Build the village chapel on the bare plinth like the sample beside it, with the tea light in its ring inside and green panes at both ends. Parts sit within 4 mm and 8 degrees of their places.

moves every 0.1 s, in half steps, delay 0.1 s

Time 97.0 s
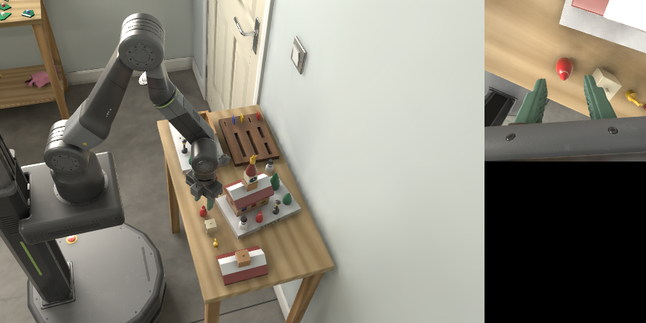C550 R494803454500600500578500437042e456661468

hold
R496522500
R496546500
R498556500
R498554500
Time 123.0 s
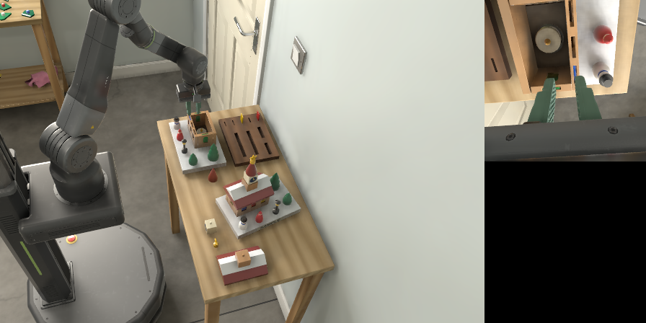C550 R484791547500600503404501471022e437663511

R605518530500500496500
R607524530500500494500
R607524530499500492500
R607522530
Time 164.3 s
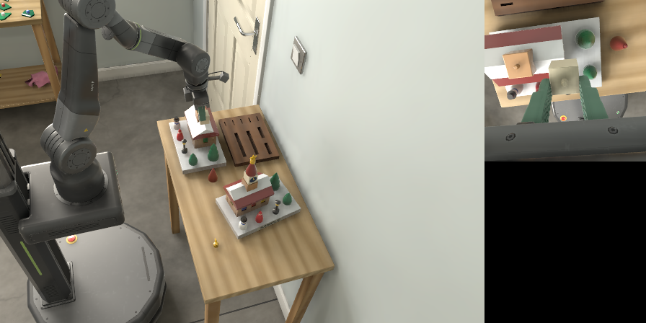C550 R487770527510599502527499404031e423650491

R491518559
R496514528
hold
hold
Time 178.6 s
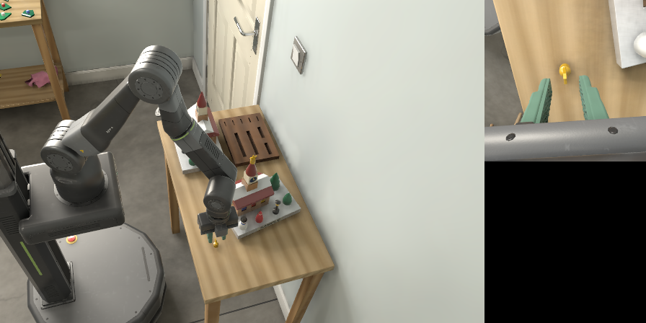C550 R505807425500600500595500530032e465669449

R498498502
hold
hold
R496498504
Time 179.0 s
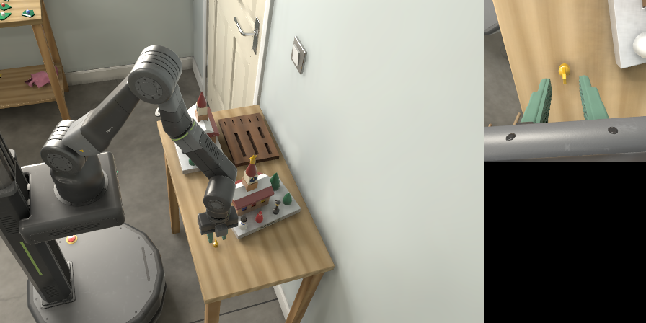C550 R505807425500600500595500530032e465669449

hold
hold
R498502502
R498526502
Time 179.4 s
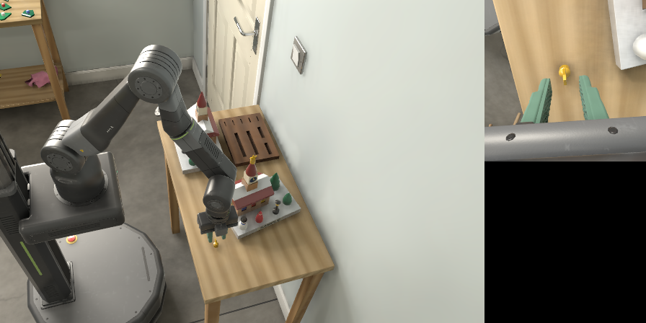C550 R505808425500600500595500530032e465669450

R496548502500502500500
R496550502
R496536502500502500496
R498518500
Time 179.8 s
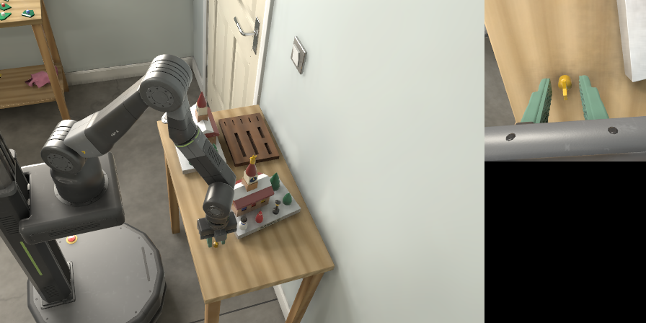C550 R505817426500600500596500529032e472675449

R498504500498500500496
R498498500
R498498502500500500496
hold
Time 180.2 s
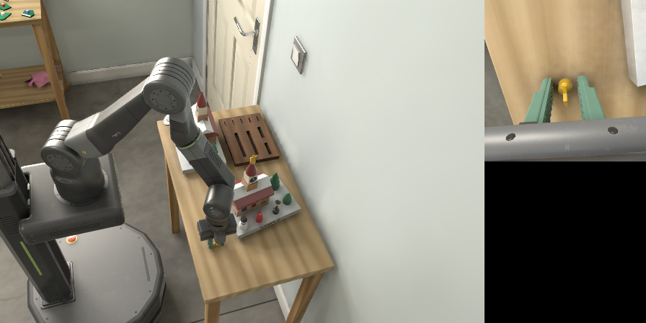C550 R505818426500600500596500529023e473676449

R498498500500500500496
hold
R498498500500500500496
hold
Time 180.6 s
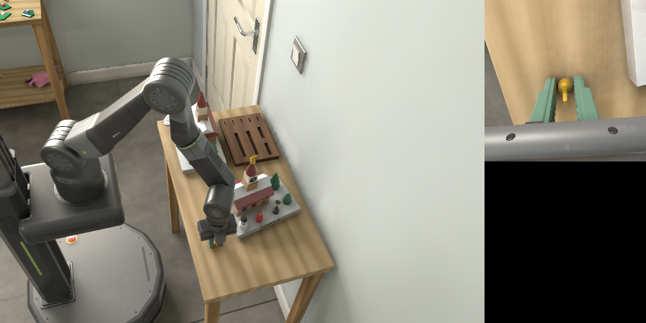C550 R505818426499600500596501529016e473676448

R498498502500500498496
hold
R498494502500500500496
R496470504500500500505
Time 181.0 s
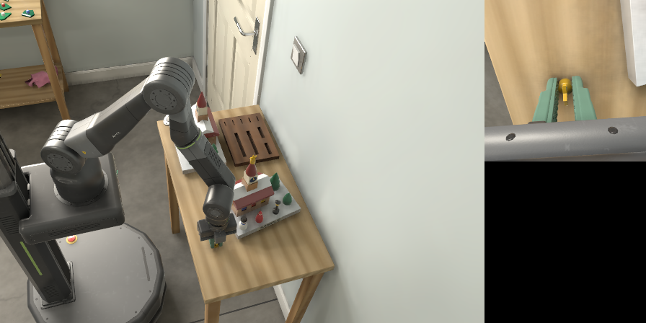C550 R505818426500600500596500529015e473675449

R497440510
R493416535
R489408561
R485416585
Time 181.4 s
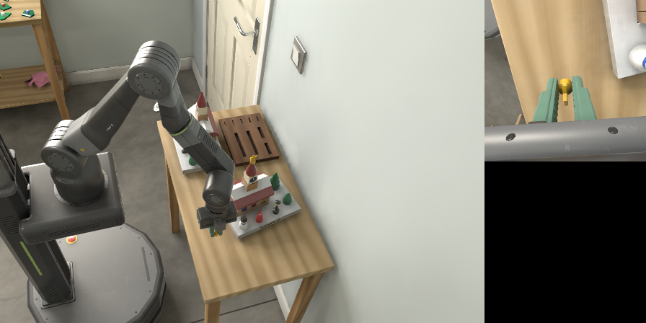C550 R504802433501600500596500529015e460664455

R482432602
R483442612
R483446614
R481448614
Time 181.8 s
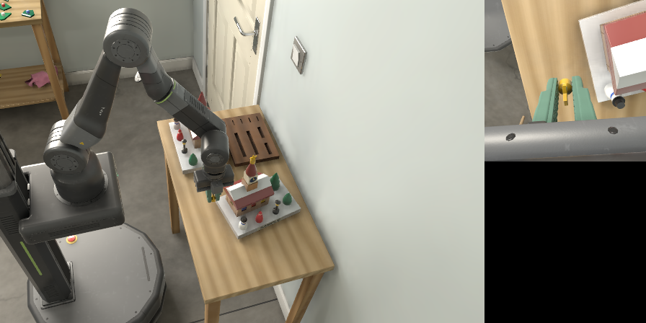C550 R500788456500600499596500529015e446655468

R481450614
R483450616
R483448616
R483448616
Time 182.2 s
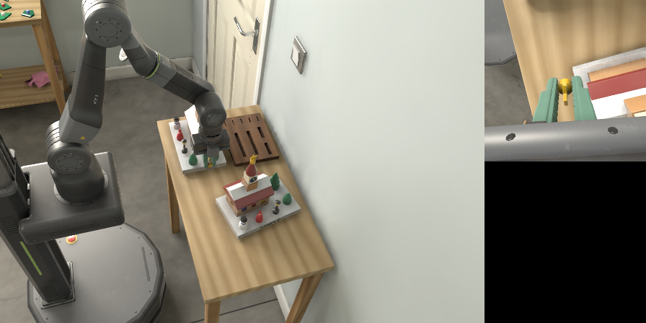C550 R497778479500600499596500529015e436651475

R483450614
R483450614
R483448616
R483448616
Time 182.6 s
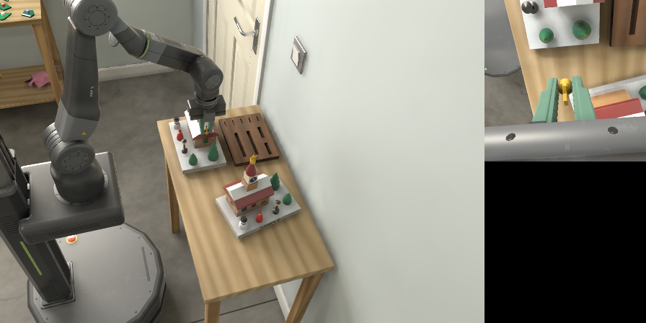C550 R492765507500600499596500529015e425648482

R483450614
R485454612
R486464605
R488486581
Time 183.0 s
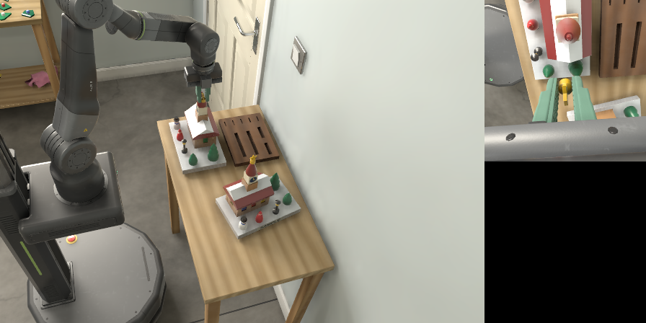C550 R488756531500600499596500529015e422649488

R492504553
R496508524
R498502506
hold
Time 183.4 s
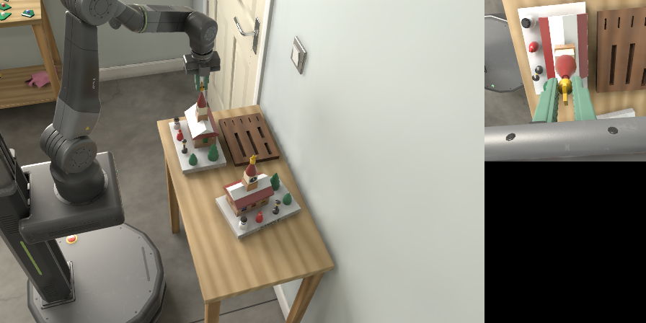C550 R487756539500600500596500529015e423650492

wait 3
R500500496
R500500494
hold
hold
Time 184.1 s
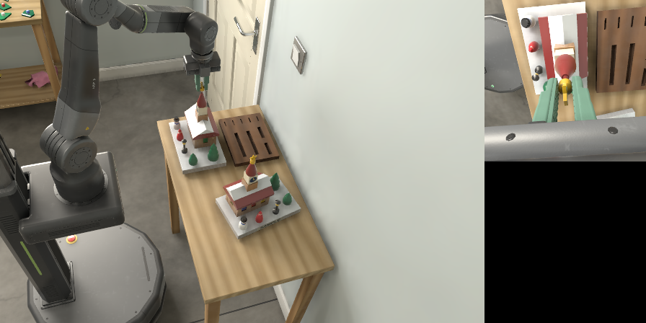C550 R488757538500600500596500529015e423650492

hold
R500504498
R500508500
R498508500
R498506498
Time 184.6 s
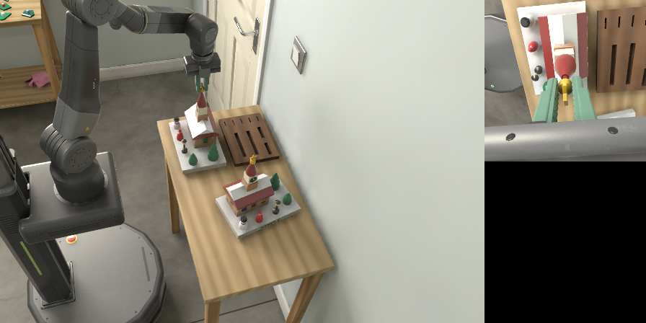C550 R488758538500600500596500529015e423650493

R498508498
R500508498
R500510498
R498512498
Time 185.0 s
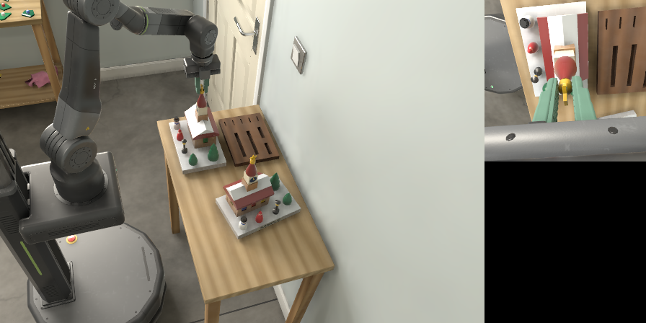C550 R488760538500600500596500529015e424651493

R498508498
hold
hold
R500500498500500500512
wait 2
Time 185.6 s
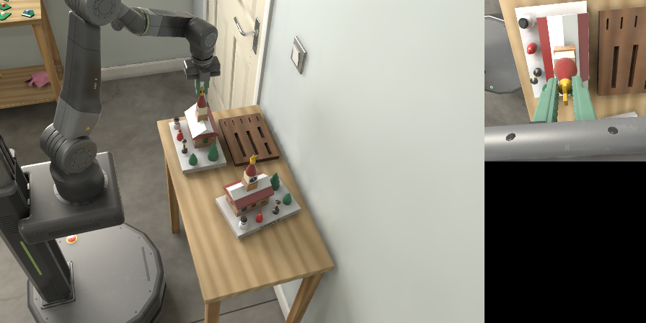C550 R488761538500600500596500529015e425651494

hold
hold
hold
R498484498
R498460498
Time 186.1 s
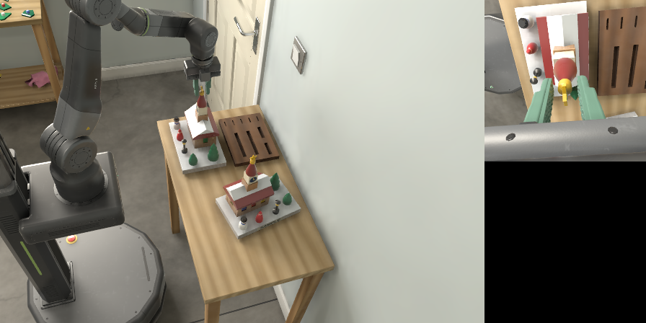C550 R488761538500600500596500529027e424651493

R494444494500500500540
R483442485500500500540
R464452471500500500540
R438470449500500500540
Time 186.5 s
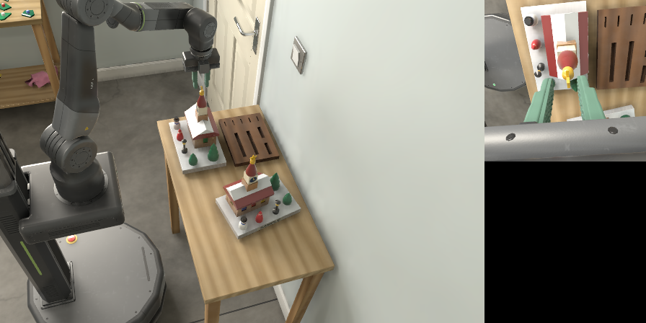C550 R485750536500600500596500529042e417647486

R421484434500500500527
R416490430
R427494439
R444496452
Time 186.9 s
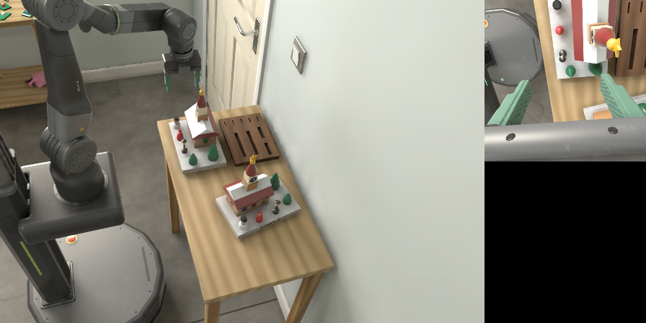C550 R471747524500600500596500529080e406644474

R466498471
R487500487
hold
R500500500
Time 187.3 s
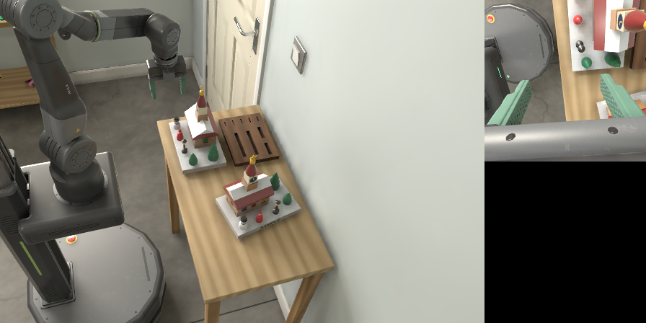C550 R462746517500600500596500529080e399643467

hold
hold
hold
hold
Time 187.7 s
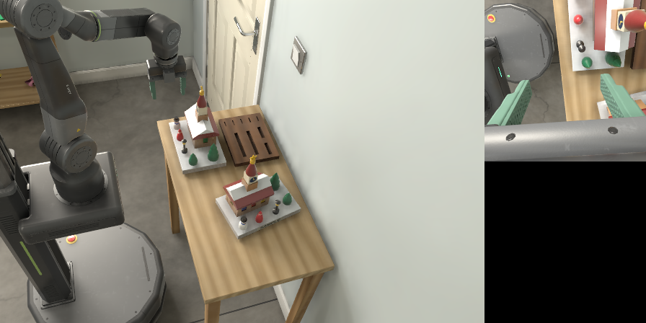C550 R462746517500600500596500529080e399643467

hold
hold
hold
hold
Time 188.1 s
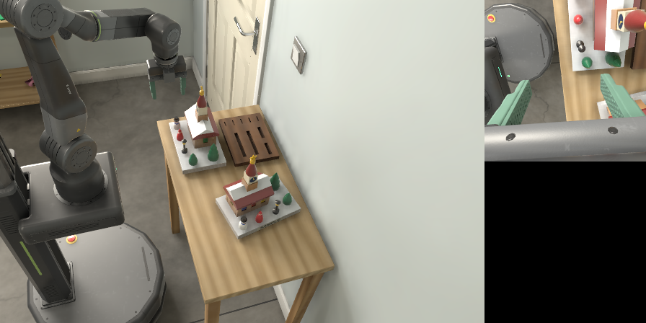C550 R462746517500600500596500529080e399643467

done
